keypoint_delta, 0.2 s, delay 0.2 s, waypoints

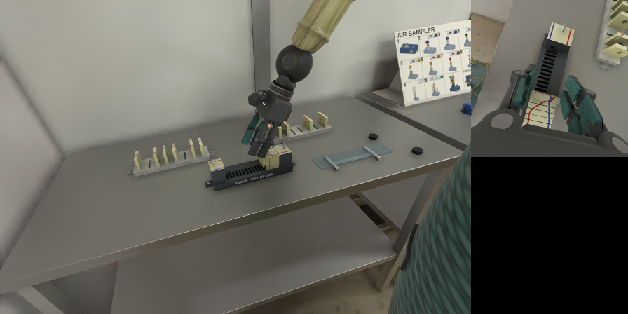R 20 356 564, -46 88 -13, -26 0 96, 51. Base. Camera 457, -5 57 82, 100 10 0

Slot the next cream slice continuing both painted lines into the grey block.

R501502500497500509502500490 B501500500
